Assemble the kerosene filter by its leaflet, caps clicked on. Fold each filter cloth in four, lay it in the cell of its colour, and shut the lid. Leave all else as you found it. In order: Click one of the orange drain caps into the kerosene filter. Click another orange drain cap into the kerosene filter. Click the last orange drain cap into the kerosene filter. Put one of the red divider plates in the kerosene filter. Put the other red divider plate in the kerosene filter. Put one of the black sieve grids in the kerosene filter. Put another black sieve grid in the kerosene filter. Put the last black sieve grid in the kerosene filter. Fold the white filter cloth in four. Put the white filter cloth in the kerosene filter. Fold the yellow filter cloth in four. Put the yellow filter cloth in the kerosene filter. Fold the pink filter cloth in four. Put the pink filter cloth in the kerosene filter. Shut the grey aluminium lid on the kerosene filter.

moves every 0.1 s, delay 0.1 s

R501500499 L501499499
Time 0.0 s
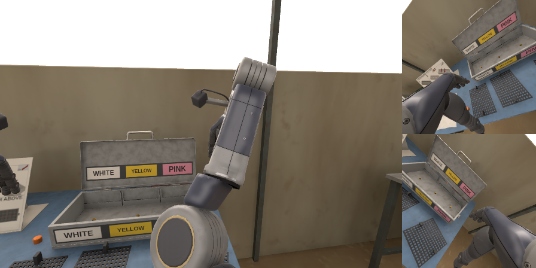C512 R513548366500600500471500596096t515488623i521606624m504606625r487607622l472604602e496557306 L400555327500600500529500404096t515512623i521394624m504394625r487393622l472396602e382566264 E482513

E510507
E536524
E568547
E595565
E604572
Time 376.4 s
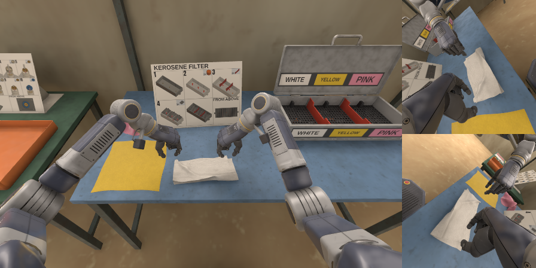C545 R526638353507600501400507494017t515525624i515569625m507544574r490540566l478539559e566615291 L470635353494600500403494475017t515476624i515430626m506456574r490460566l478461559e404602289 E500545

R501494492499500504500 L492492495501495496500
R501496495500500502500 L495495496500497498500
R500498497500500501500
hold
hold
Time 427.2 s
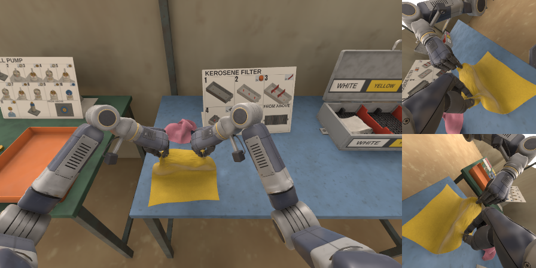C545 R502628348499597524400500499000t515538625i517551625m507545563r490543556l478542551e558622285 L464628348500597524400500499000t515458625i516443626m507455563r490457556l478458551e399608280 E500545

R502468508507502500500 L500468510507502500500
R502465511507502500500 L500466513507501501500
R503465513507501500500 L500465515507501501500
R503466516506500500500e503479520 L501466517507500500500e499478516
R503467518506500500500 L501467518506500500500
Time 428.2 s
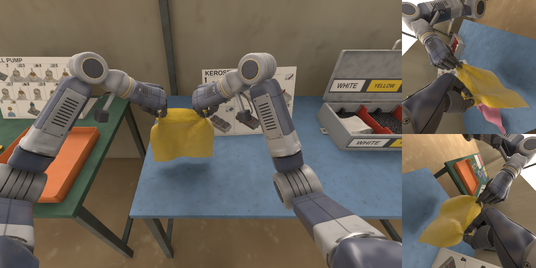C545 R504596364500591543400500502000t514538625i517551626m507545563r490543556l478542551e558604301 L466596365501590543400500502000t515457624i516443626m507455563r490457556l478458551e400589294 E500545

R502491506 L500491507501500500500
L500495503
R501497500
hold
hold
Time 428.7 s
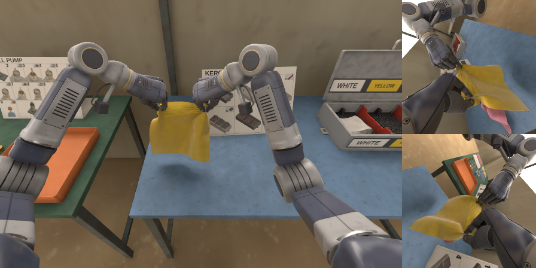C545 R504593367500590544400499502000t514538625i517551626m507545563r490543556l478542551e558601303 L466593367501590543400500502000t515457624i516443626m507455563r490457556l478458551e402586297 E500545

hold
hold
hold
hold
hold
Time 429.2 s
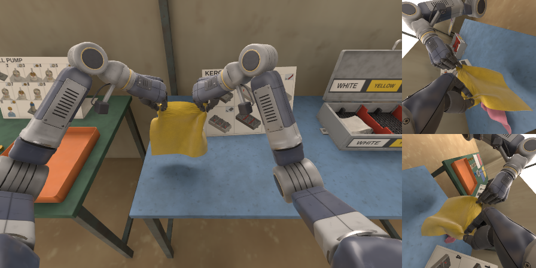C545 R504593367500590544400499502000t514538625i517551626m507545563r490543556l478542551e558601303 L466593367501590543400500502000t515457624i516443626m507455563r490457556l478458551e402586297 E500545

hold
hold
hold
hold
hold
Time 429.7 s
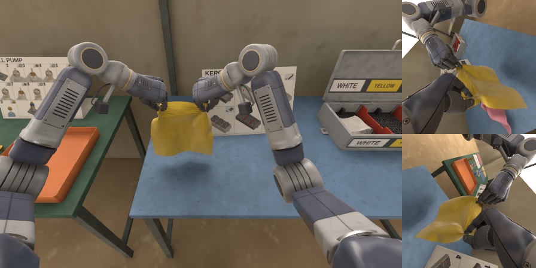C545 R504593367500590544400499502000t514538625i517551626m507545563r490543556l478542551e558601303 L466593367501590543400500502000t515457624i516443626m507455563r490457556l478458551e402586297 E500545

hold
hold
hold
hold
hold
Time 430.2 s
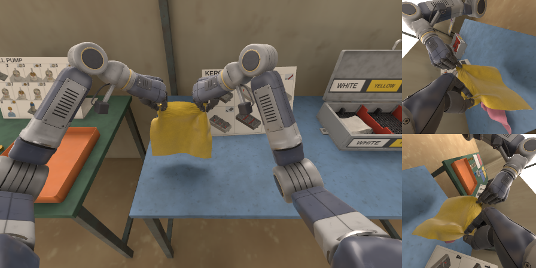C545 R504593367500590544400499502000t514538625i517551626m507545563r490543556l478542551e558601303 L466593367501590543400500502000t515457624i516443626m507455563r490457556l478458551e402586297 E500545

hold
hold
hold
hold
hold
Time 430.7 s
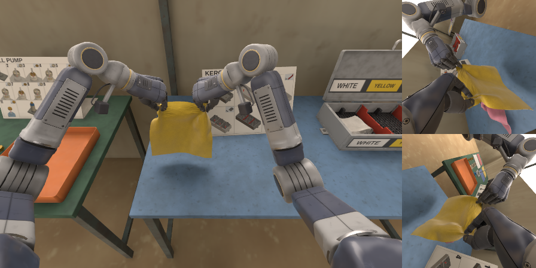C545 R504593367500590544400499502000t514538625i517551626m507545563r490543556l478542551e558601303 L466593367501590543400500502000t515457624i516443626m507455563r490457556l478458551e402586297 E500545

hold
hold
hold
hold
hold
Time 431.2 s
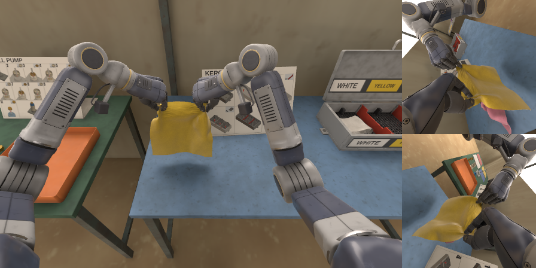C545 R504593367500590544400499502000t514538625i517551626m507545563r490543556l478542551e558601303 L466593367501590543400500502000t515457624i516443626m507455563r490457556l478458551e402586297 E500545

hold
hold
hold
hold
hold
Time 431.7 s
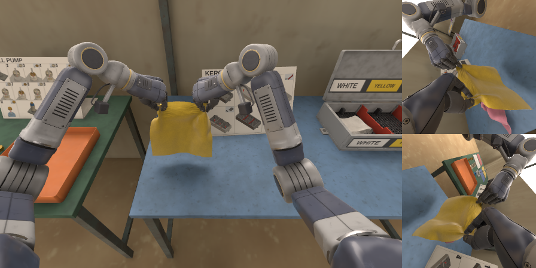C545 R504593367500590544400499502000t514538625i517551626m507545563r490543556l478542551e558601303 L466593367501590543400500502000t515457624i516443626m507455563r490457556l478458551e402586297 E500545

hold
hold
hold
hold
hold
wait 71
